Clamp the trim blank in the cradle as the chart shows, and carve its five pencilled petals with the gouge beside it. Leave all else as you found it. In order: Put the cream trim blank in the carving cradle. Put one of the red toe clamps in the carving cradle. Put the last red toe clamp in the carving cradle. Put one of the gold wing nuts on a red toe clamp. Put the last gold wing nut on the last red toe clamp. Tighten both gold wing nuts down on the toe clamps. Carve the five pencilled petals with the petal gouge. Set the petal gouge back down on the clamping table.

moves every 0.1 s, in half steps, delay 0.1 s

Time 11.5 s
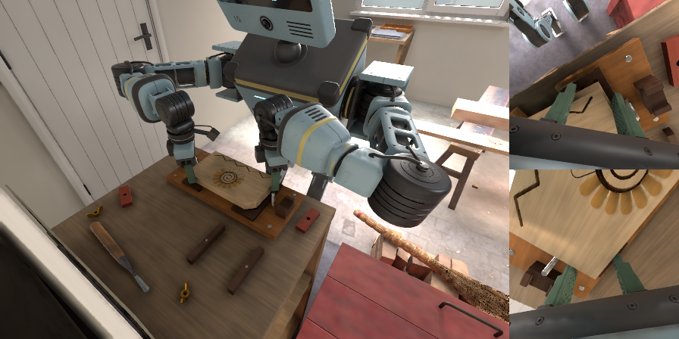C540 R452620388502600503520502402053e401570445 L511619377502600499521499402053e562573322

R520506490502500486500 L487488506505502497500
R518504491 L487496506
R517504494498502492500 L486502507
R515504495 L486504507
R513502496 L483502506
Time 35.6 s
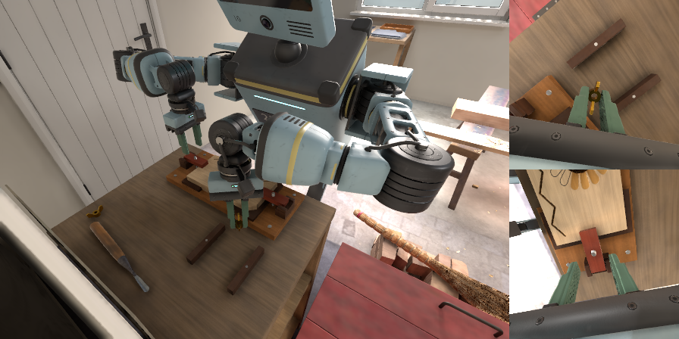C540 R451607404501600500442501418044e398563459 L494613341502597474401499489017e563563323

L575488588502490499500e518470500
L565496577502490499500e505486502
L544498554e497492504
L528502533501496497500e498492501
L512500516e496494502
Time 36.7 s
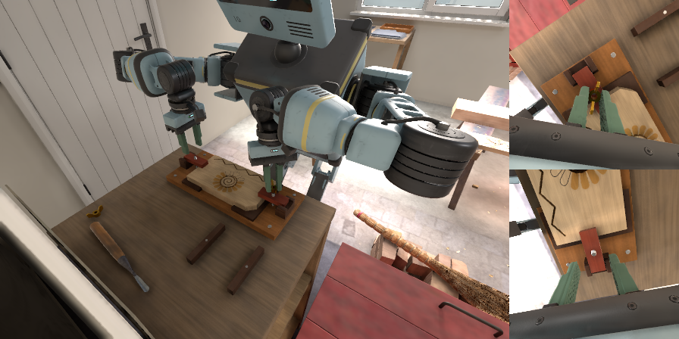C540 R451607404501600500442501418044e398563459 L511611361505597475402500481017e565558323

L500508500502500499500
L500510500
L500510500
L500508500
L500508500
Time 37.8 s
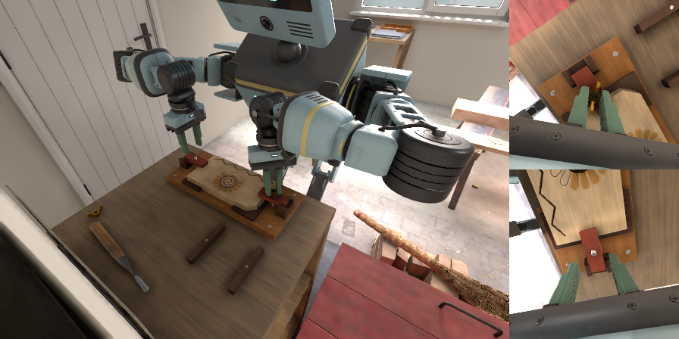C540 R451607404501600500442501418044e398563459 L511615361505597476402501481017e565560323

R483504488500482500497
R467506478500468500500e499506503
R450508467501454502500e499506503
R433514455501442502500e498514501
R423518447500436500500e498520496
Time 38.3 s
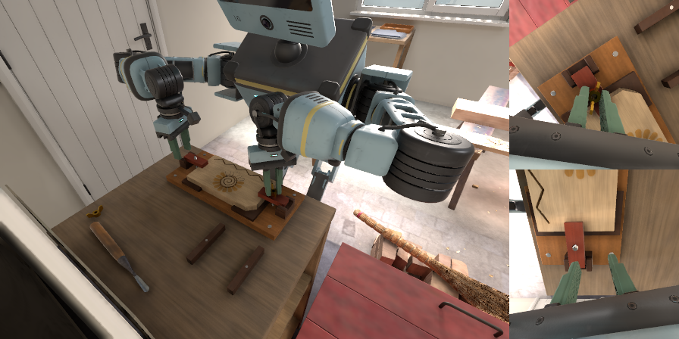C540 R441609396500600501473501404041e398566459 L511615361505597476402500481017e565560323

R414520442500434500500e500520491
R407520439501432502497e503514483
R406520435499432503500
R406524435498434501500
R406524435500434500500
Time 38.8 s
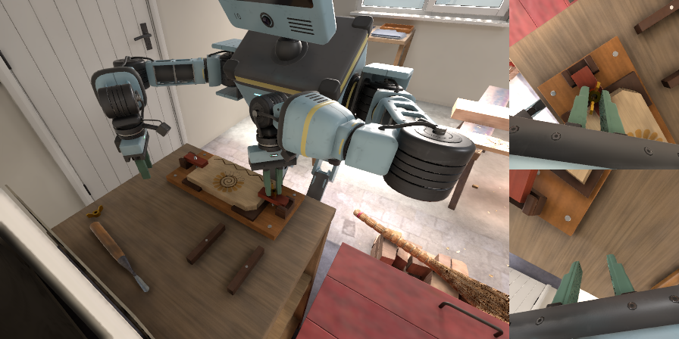C540 R417615380501600501533501406038e399570454 L511615361505597476402501481017e565559323

R406520435501434502500
R412520439501432502500
R416518443498432501500
R429514450498438501500
R442510459499446503500
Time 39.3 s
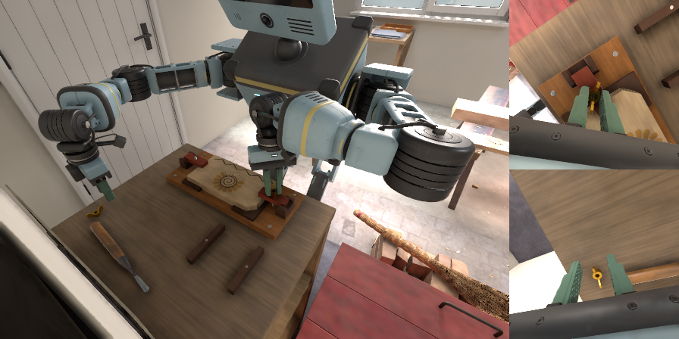C540 R394620364501600502581500441038e403572440 L511615361505597476402501481017e565559323

R461506470499460503500
R478502482498474501500
R489500492500488500500
R496500497500496500500
hold
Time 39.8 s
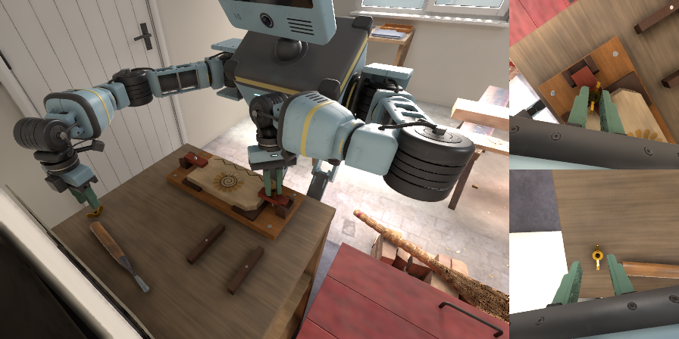C540 R389621360500600501592500460038e406572434 L511615361505597476402501481017e565559323

R500500500
hold
R502506499500498500500
R501516497
R503528496500496500500
R503536496500494500500
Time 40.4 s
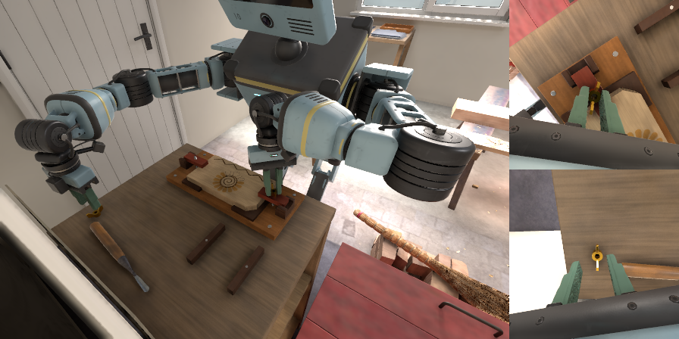C540 R389623360500600501592500461038e406573434 L511615361505597476402501481017e565559323

R504536498500494500500
R502532499500496500500
R502522499
R500512500
R500506500
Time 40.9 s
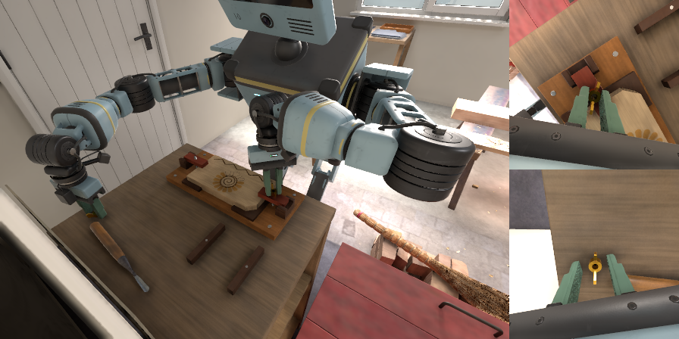C540 R389631359500600501593500464038e407577434 L511615361505597476402501481017e565559323

hold
R500504500500500500463
hold
hold
R496502502501500502500
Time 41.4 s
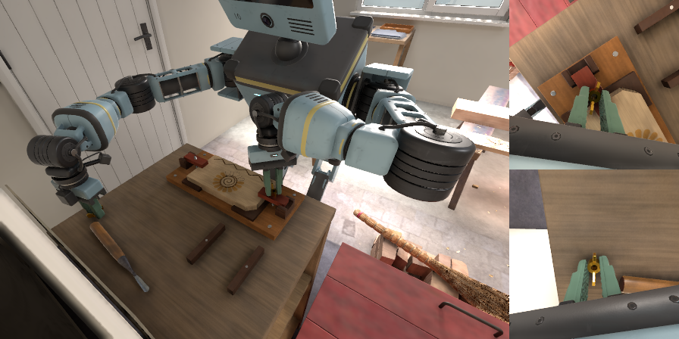C540 R390631359500600501593500464017e407577434 L511615361505597476402500481017e565559323

hold
hold
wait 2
R504500503
R508494507
R525486519
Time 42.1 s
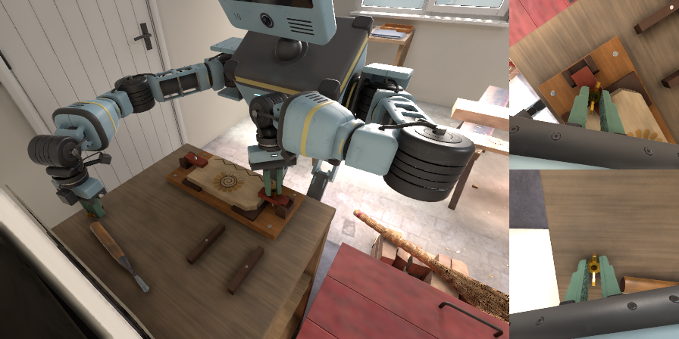C540 R390631360500600501593501464017e406577435 L511615361505597476402501481017e565559323

R544480530
R566476543
R580474554
R588474561
R591474562501500497500
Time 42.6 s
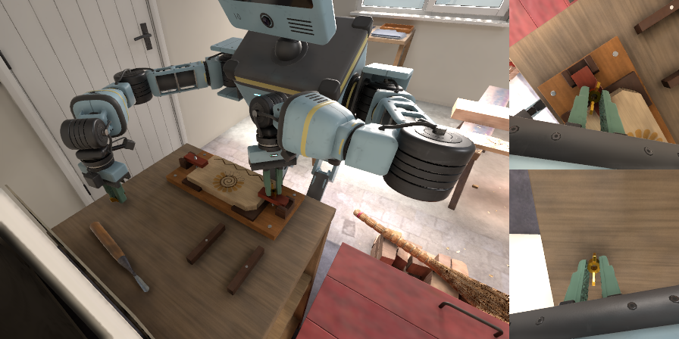C540 R407625372499600501593502465017e400575449 L511615361505597476402500481017e565559323

R593472561
R593470561501500497500
R594470563
R592472564
R591474562501500497500
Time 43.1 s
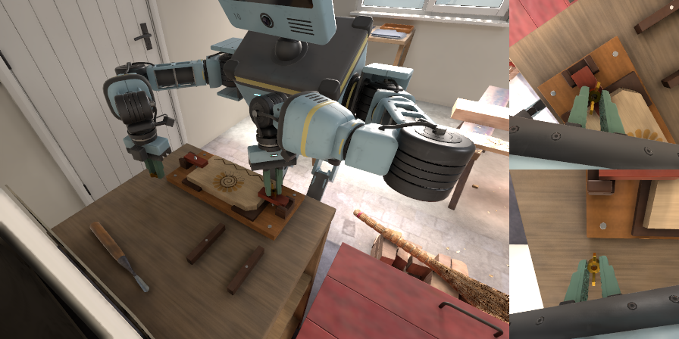C540 R432617390499600501594501465017e398573457 L511615361505597476402501481017e565559323

R587476560e498484505
R579478552e499482498
R567482545e501488493
R546486531e503488492
R527494518
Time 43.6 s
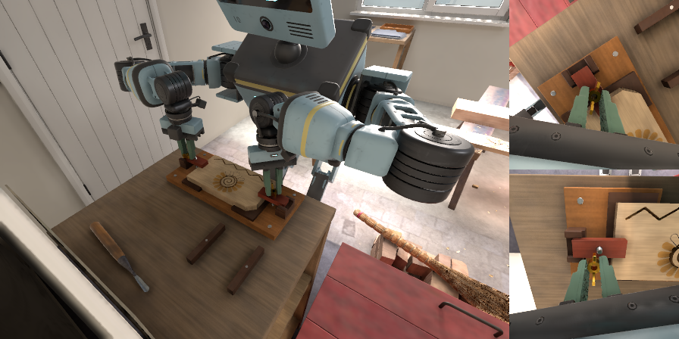C540 R450613403499600501594501465017e398570457 L511615361505597476402500481017e565560323

R512498507
R505500502
hold
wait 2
R500502500
R501506497
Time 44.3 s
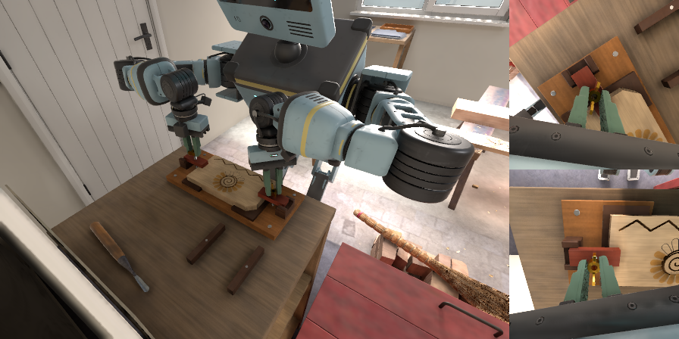C540 R452612404500600501594501465017e398570457 L511615361505597476402500481017e565560323

R501508497
R502508499
R500510500
R500510500
R500508500
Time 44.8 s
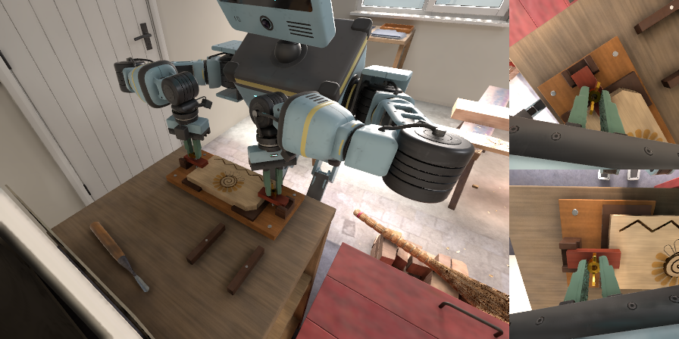C540 R452615403500600501594501465017e398571456 L511615361505597476402501481017e565560323

R500506500
R500504500
hold
hold
R500500500
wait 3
R500500500500500500505 L500500500500500500504
hold
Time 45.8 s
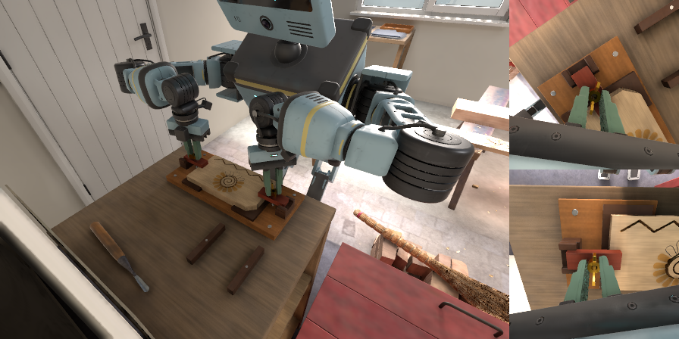C540 R452615403500600501594501465017e398571457 L511615361505597476402500481017e565560323

R500500500500500500514 L500500500503500501513
R498498501 L497498499507500501500
R496496500500500500510 L493496499514500502510
R490490503 L489492501525500506500
R488486504500500500505 L488488499529498508505
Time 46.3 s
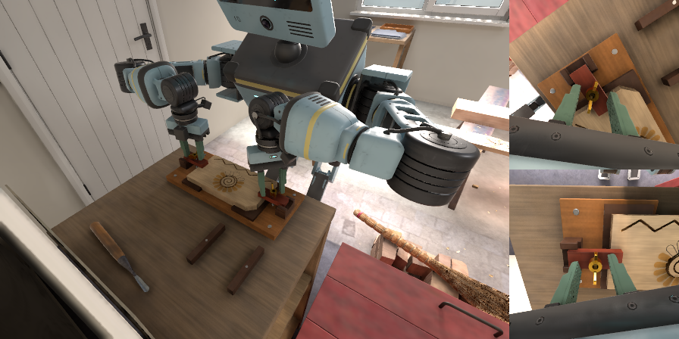C540 R451614404500600501594501465041e397571458 L510614361503599486402500482040e569562322

R492486502 L491490500525498506500
R494492496 L494494496517500503500
R493498490500498500500 L499498489507498501500
R487500482500496500500 L498500479503494501500
R475500477500494500500 L493500468500492500500
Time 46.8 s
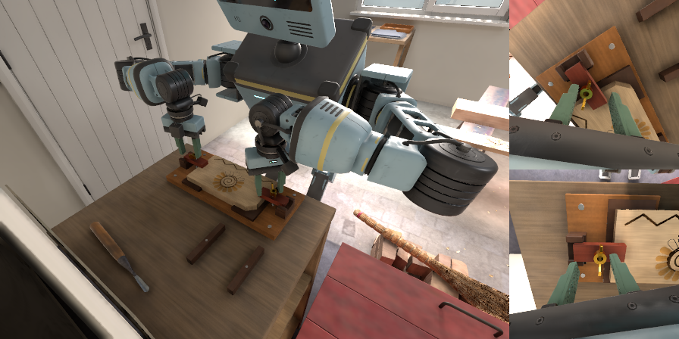C540 R448612402500600501594501466046e397570458 L508612359500600500402500479045e574565320

R467500483500492500500 L481502467500490500500
R465502502500490500500 L471502481500488500500
R469502519500492500500 L464500500498488501500
R480502537500492500500 L465500519498488501500
R495500545500492500500 L473500536500488500500e460488509
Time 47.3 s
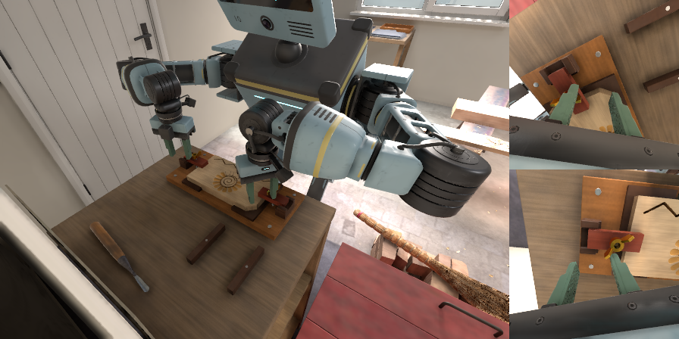C540 R441613403500600501596500473046e396572465 L502613356500600499405500469045e569565321

R514500542500490500500 L486500545500488500500
R528498533500490500500 L503500543500490500500
R537500517500490500500e503490487 L522500531500490500500
R538500495500492500500 L534500515501488502500
R532502475502490499500 L540500496501488502500
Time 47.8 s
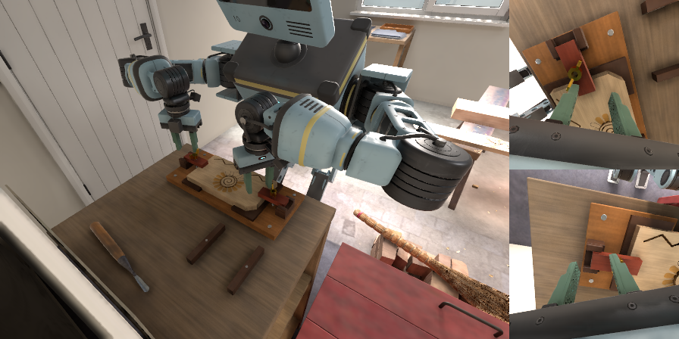C540 R447613409500600501598500481045e396570466 L503613364500600499408499460045e567563322

R520500459500490500500 L540500478500488500500
R503500452500492500500 L530500461499488498500
R487502451500492500500 L516500452501488497500
R473502462500492500500 L499502452502488499500
R464502482500492500500 L481502462500490500500
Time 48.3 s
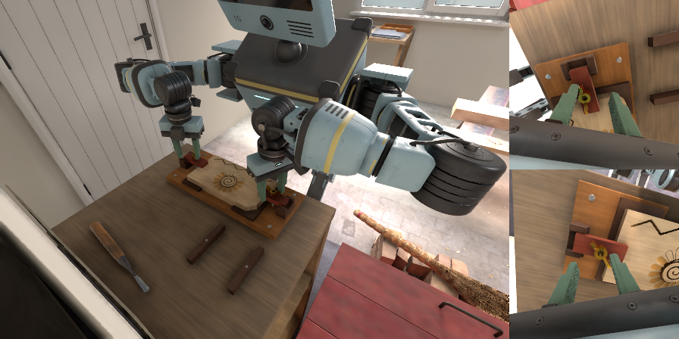C540 R447613399500600502599500490046e398571456 L509613355500600500413500450045e577565320

R462500505498492501500 L469500482498490501500
R467500523498492501500 L460500500498488501500
R480500537500492500500 L461500519498488501500
R495500545500490500500 L469500533500488500500e455490509
R513500545500490500500e497494530 L485500541500488500500e469488509
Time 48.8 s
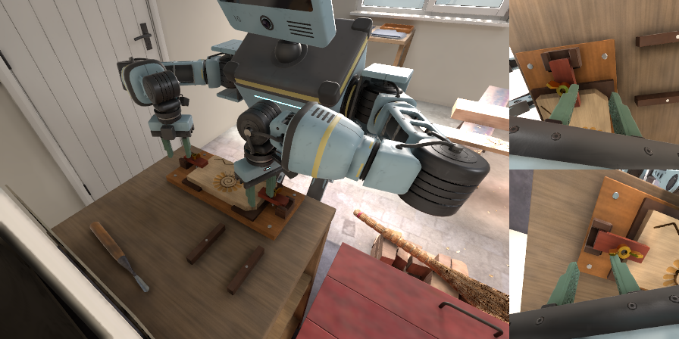C540 R441613404500600501600500497046e396572466 L501613356500600499419500441045e569564321

R528500533500490500500 L502500541500488500500e484492503
R537498511500492500500 L522500531500490500500e504492500
R538500490502492499500 L536500514500490500500e522500496
R532500471502490499500 L542500495500488500500e541500493
R522502458500490500500 L543500479500488500500
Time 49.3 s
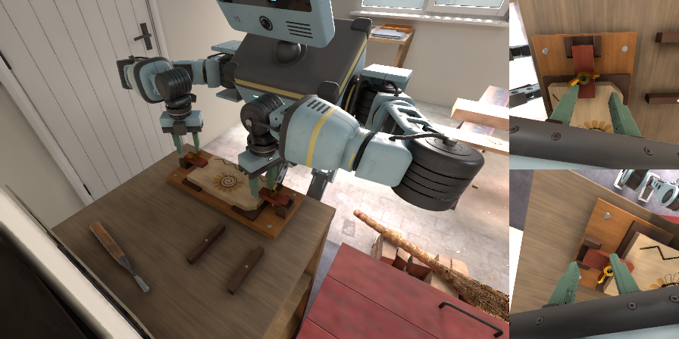C540 R448613406500600502600500506045e397571461 L506613362500600499426499433045e571563321

R505502451500492500500 L536500464500488500500
R488502453500492500500 L521502456502490499500
R472500465500492500500 L500502455502490499500
R464500486500492500500 L481500465499488498500
R464500509498492501500 L466500481497488499500
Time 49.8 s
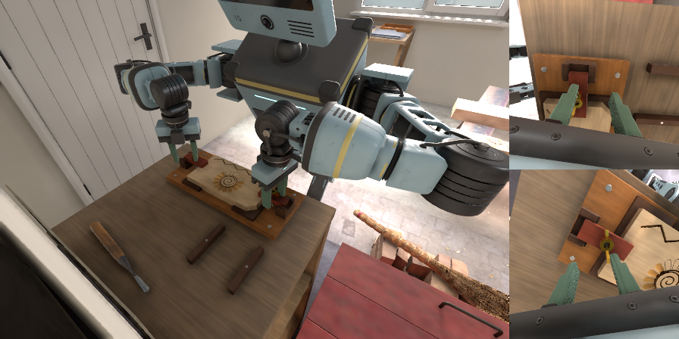C540 R445613397500600502599500514046e398572456 L510613352500600500433500426046e579564320

R468500525498492501500 L459500498498490501500
R479500539500490500500 L460500518500490500500
R495500545500490500500 L469500531500488500500
R512502543500490500500 L482500540500488500500
R528502529502492499500 L503500538500488500500e487488502
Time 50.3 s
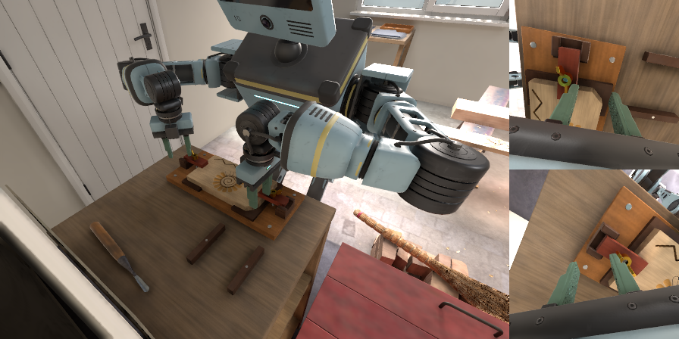C540 R442613405500600501598500522045e396572466 L501613357500600499441500419045e569564321

R538500508502492499500 L523500529500488500500
R541500489502490499500e504494462 L538500515501488502500
R536500469500490500500e508490449 L547500499501488502500
R522500454500492500500 L548500483500490500500
R506500448499492498500 L538502468501490497500
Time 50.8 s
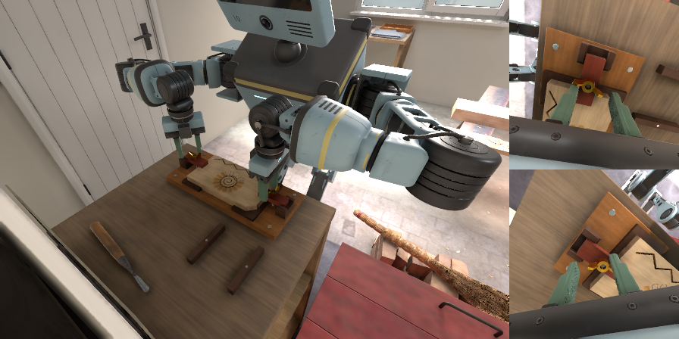C540 R449614402499600502596500530046e398572456 L510613359499600499450499413045e577562321

R490500453499492498500 L522502458501490497500
R474500470498492501500 L500500460500488500500
R464502491498492501500 L482500469500488500500
R461502510500492500500 L465500479498488501500
R467500528500492500500 L455502495497488499500
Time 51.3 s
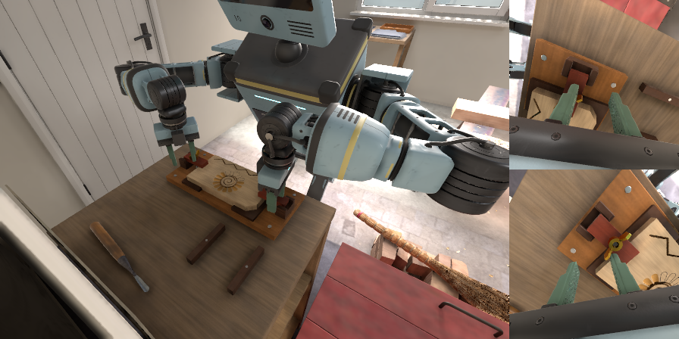C540 R444614396500600501593499537046e398573456 L510613351500600500460500408046e580564320

R479500539500490500500 L456500515499488498500
R495500545500490500500 L465500528500490500500
R513500540500490500500 L483500537501490502500
R529500523500492500500 L505500538500488500500
R540500505500492500500 L526500530500488500500
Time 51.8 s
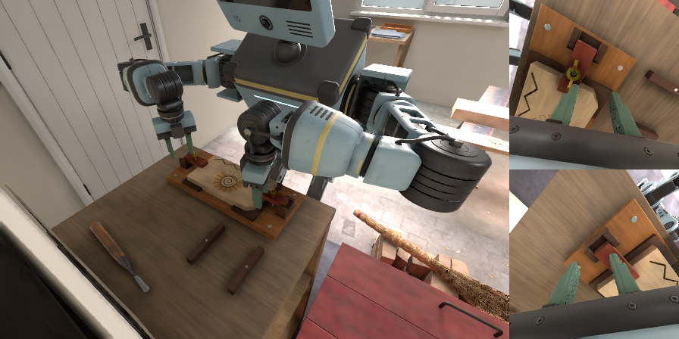C540 R444614405500600501590500544045e396573464 L504614357500600499469499405045e571563321

R540500491502492499500e505492464 L534500519500490500500e523490497
R528500480500494500500 L534500506501492502500
R516500479500496500500 L525500497500494500500
hold
R502500495
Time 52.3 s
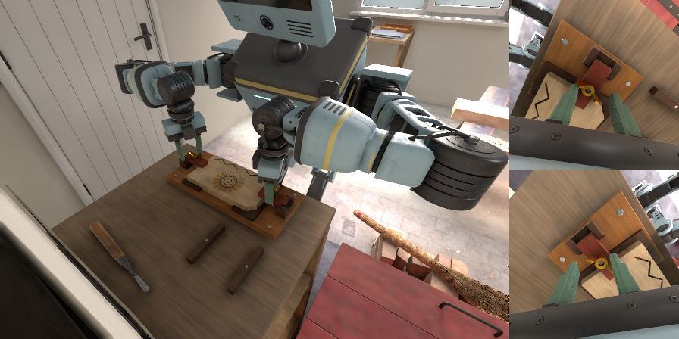C540 R450614402500600501587500549046e398572457 L510614359500600499476499403045e576562321

L502500499
hold
hold
R503504501500500500487 L502504504500500500488
R509508505500500500476 L504508509500500500477
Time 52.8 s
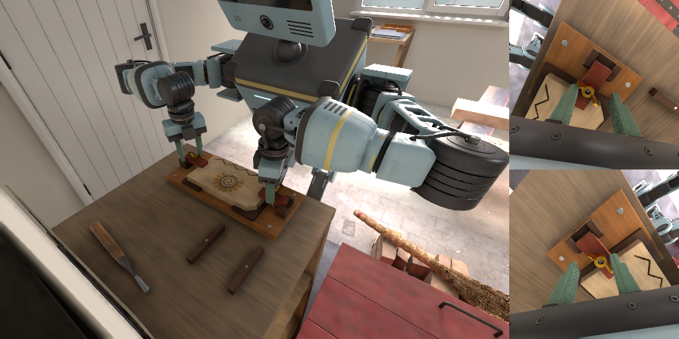C540 R450614402500600501587499549044e398572457 L510614359500600499476499403045e576562321

R512510505 L505510511
R509510505500508500500 L503510510500508500500
R504508503500546500500 L500508504502546499500
R501502502500588500500 L499502503502588499500
R500500500500608500500e499490503 L500500500500608500500e500510500
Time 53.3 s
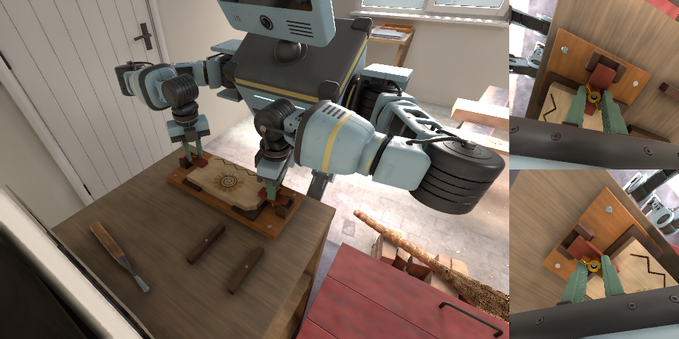C540 R452616403500600501598500518022e398573456 L511616361500600499446500416023e575565320

R500500500501612502500 L500500500501614502497
R500500500501614502500 L501500502501614502490
R500498500500612500500e499490503 L501500502500612500500e498510501
R500498500498612501500 L501500502500612500505
R500500500499614503500 L500500500500614500500e498504501
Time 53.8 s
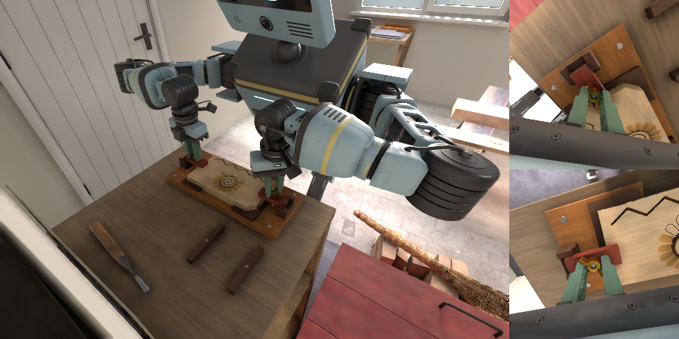C540 R452616403500600501566501425022e398571457 L511616361500600499400500504023e575567320

R500500500501614502500 L500500500500614500500
R500500500500610500500 L500500500500610500500
R503500501500594500500 L501500502502594499497
R503500501500578500500e497494504 L500500500500578500509
R502500499500570500500 L500500500500570500500e499504498
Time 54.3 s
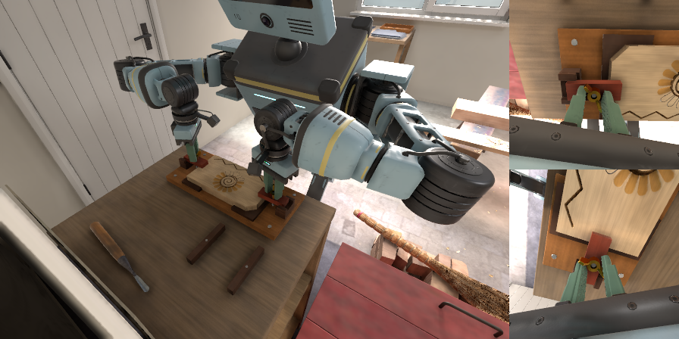C540 R452616403500600501481501402024e398569457 L511616361500600499441501581023e575570320

R502500499500568500500 L500500500500570500500
R502500499500570500500e501488502 L500500500500572500500
R502500499498572501500 L500500500501572502500
R502500499498572501500 L500500500501572502500
R502500499500568500500 L500500500500568500500
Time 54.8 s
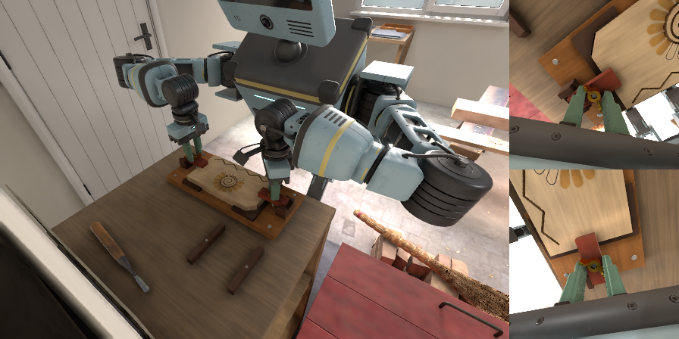C540 R452616403500600501429500430025e398567458 L511616361500600499498501600025e575571320

R500500500500546500500 L500500500500546500500
R500500500500522500500 L500500500500524500500
hold
hold
R500500500500498500507 L501500502500500500500
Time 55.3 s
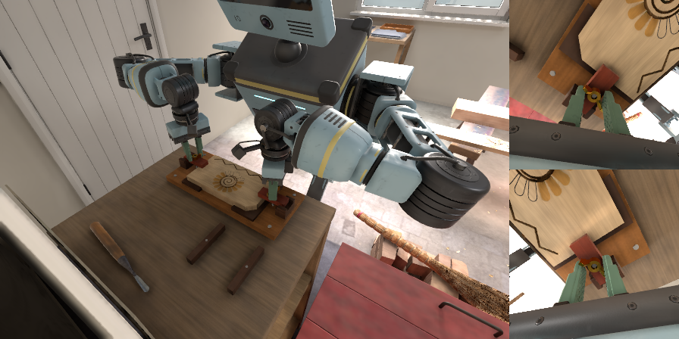C540 R452616403500600501418500442026e398567458 L511616361500600499515501599026e575572320

R500498500500484500510 L501500502500490500509
R499492498500468500500 L501496502500474500490e500492500
R499484498502462499500 L500490500500462500510
R497474495503476501500e503482492 L502478499500464500505
R492470488504500503500 L506466495500472500500
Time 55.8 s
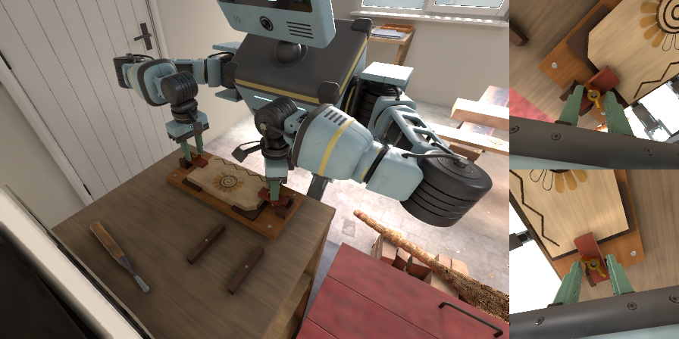C540 R452613403500600502434501425036e398566457 L511613361500600499491501600032e575570320

R484478477507534505500 L520458481500484500500
R476490465511562508500 L533456468
R468502453515580508500 L550460453
R464510444517588507500e514494455 L563468442500500500500e589490503
R462516436518592505500e517496454 L571476436e598494510
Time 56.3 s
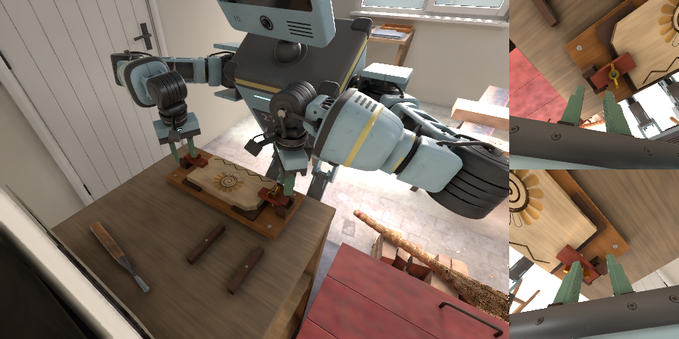C540 R445610393498599514404502472036e401563448 L522603352500600499484501599028e589565320

R460518433519594502500e519500453 L572482433e598502514
R458518427517594498500 L572488433e596508519
R458520423516594497500 L570492434e588510524
R458520420514594493500 L571496436e581512529
R458520418513594489500 L571502436e578512531
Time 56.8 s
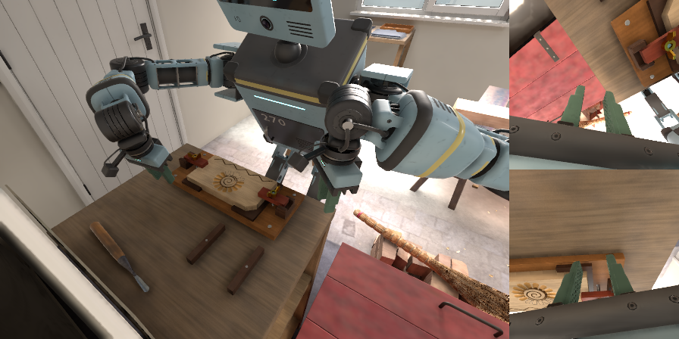C540 R434615373519595524417502556036e406565435 L541600335500600499484501599028e614567326

R458520416510592488500 L565506441
R459520413507592488500 L556508450
R459518413504594485496 L538508464
R458518416501594484500 L521506479
R459516417497594484500 L507502492
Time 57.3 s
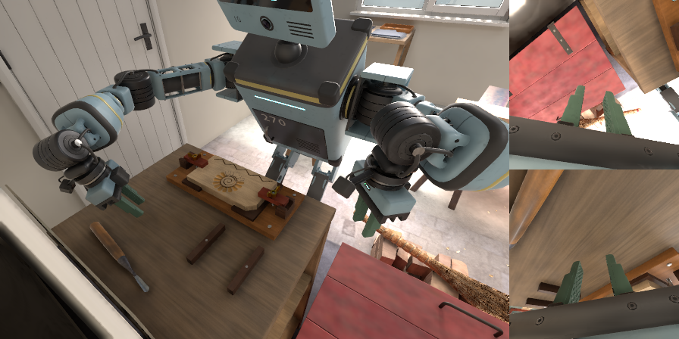C540 R424620350545589502490502599032e412572425 L554602323500600499484501599028e627570332

R461512421494594483500
R466510430491588487500
R469504442490578489500 L500500500
R477502458491556491500
R487500473493536495500
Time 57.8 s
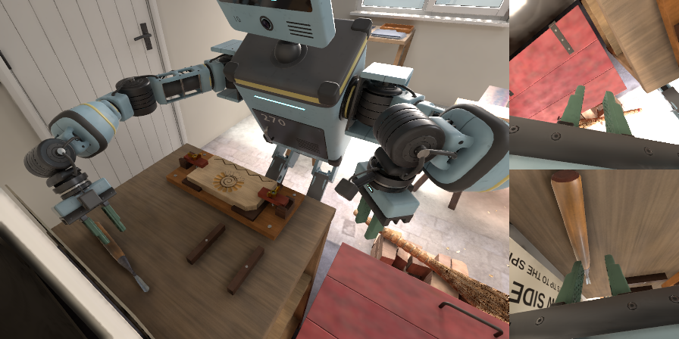C540 R415622333544582464559504580032e410576428 L554602323500600499484501599028e627570332

R494500487496518497500
hold
hold
R504504496
R509510491498500501500
